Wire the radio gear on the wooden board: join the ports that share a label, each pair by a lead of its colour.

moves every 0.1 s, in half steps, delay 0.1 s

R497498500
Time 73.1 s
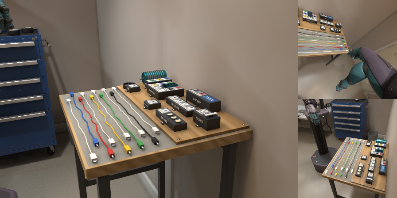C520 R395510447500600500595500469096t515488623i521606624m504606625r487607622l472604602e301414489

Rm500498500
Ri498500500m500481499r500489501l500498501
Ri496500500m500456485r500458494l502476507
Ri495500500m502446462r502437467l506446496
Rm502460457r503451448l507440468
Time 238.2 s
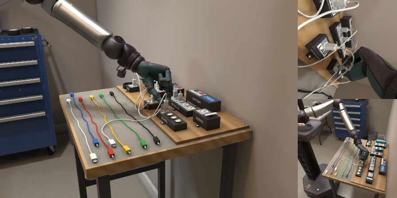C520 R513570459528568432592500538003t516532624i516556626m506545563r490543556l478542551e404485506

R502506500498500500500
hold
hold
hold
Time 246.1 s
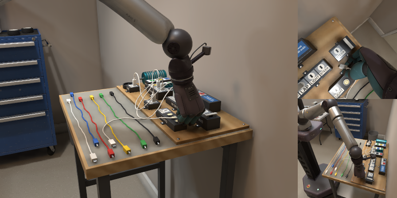C520 R527579444479580555556557439002t515534624i516559625m507543574r490540565l478539559e451469447

Rt503522491i504479491m500500497r500500497l501501497
Ri504479491m500500497r500500497
Rt502521492m500500497r500500497l500500498
Rt504519493i496478490m500500497r500500497l500500498
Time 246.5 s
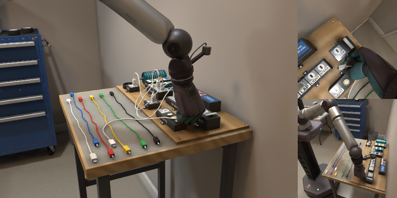C520 R527579444479580555556557439000t513537623i524558625m507543570r490540562l479540556e451469447

Rt506519493i496478490m500500497r500500497l500500498
Rt508519493m500500497r500501497l500501498
hold
R498496498t509520492m500500497r500501498l500501498
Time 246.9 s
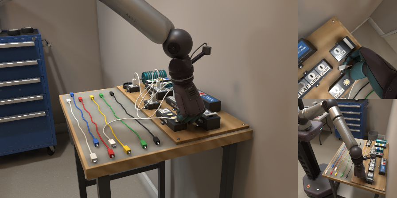C520 R527579444479580555556557439000t513537623i522558625m507544566r490541558l478541553e451469447

R498486500
R498474500498500500500t510520492m500501498r500501498l500501498
R498464502494490500500
R500458506486478503500
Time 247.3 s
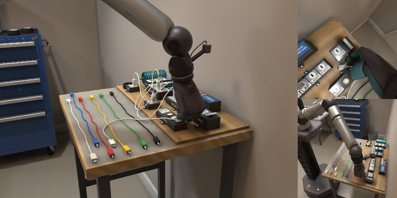C520 R527577444478581554556556439000t516536624i522558626m507544563r490542556l478542551e450468448

R500460508482468503500r499501500
R500462508478462503500
R498466508476460503500
R497468510474458502500
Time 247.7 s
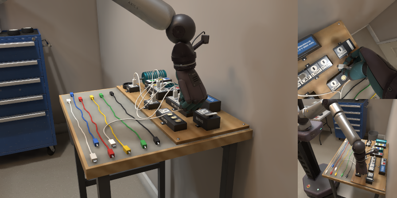C520 R527571444469585542565552444001t518536624i522558626m507544563r490542556l478542551e449467450

R497472510474458502500
R495474512474458500500e484500541
R495474514472460500500t506521491i498477489
R493476514472460498500
